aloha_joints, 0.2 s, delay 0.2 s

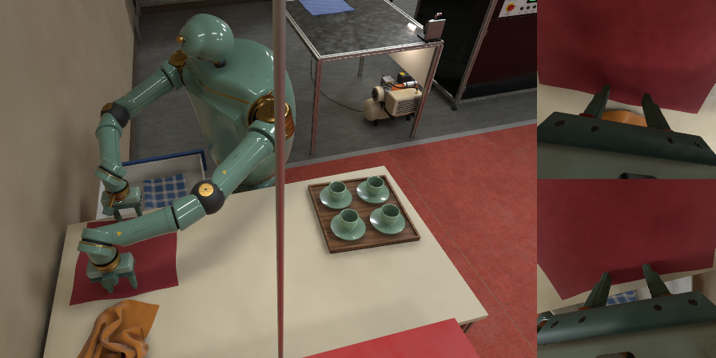R joints 87 7 -84 75 110 -110 46, 538 5 823, 0 0 -100, 84 -54 0, 56. L joints 89 16 -74 39 107 -107 -66, 673 217 823, -1 -1 -100, -86 52 0, 56. Torso joints 239. Base. Camera 727 931 1774, -47 -55 -69, -74 67 -2
[1.548, 0.278, -1.285, 0.683, 1.864, -1.862, -1.144, 0.51, 1.522, 0.120, -1.462, 1.309, 1.915, -1.914, 0.795, 0.51, 0.239, 0.000, 0.000, 0.000]

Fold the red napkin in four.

[1.539, 0.268, -1.287, 0.667, 1.847, -1.844, -1.162, 0.51, 1.508, 0.119, -1.464, 1.304, 1.895, -1.900, 0.785, 0.51, 0.239, 0.000, 0.000, 0.000]
